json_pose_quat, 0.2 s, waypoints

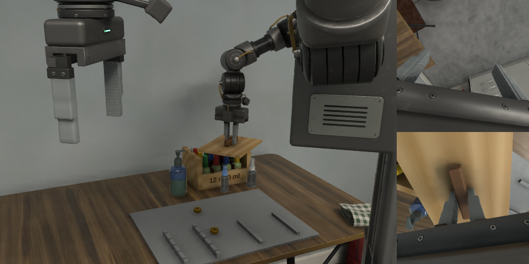R 348 -541 960, 0 4 -100, -97 23 1, 18. L 368 445 1301, 0 0 -100, 0 100 0, 110. Base. Camera 124 914 1441, 22 -93 -29, -97 -23 0
{"right": {"position": [0.348, -0.541, 0.960], "rotation": [0.015, -0.619, 0.785, 0.017], "gripper": 0.018}, "left": {"position": [0.368, 0.445, 1.301], "rotation": [0.000, 0.000, 1.000, 0.000], "gripper": 0.110}, "base": [0.000, 0.000, 0.000]}

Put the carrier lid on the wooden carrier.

{"right": {"position": [0.381, -0.596, 0.960], "rotation": [0.008, -0.487, 0.873, 0.009], "gripper": 0.000}, "left": {"position": [0.367, 0.446, 1.300]}}
